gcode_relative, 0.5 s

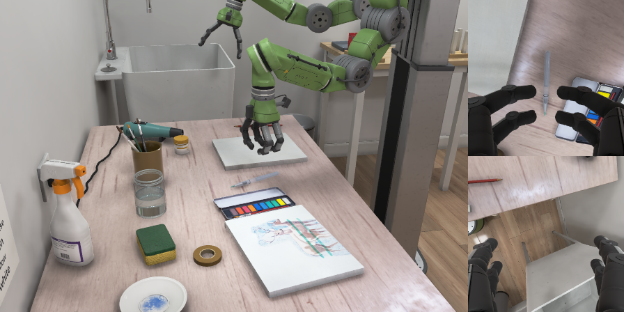R 559 -171 244, 31 10 -95, 95 -8 30, 126, tips 18 -74 147, 18 74 147, -18 74 147, -18 -74 147. L 424 407 90, 1 0 -100, -56 83 0, 24, tips 18 20 130, 18 -20 130, -18 -20 131, -18 20 131. Base. Camera 474 1520 592, 2 -91 -42, -100 -2 0

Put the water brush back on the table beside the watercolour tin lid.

T2 G91 G1 X8.5 Y5.5 Z52.1 A0.0 B0.0 C0.0 S23.7
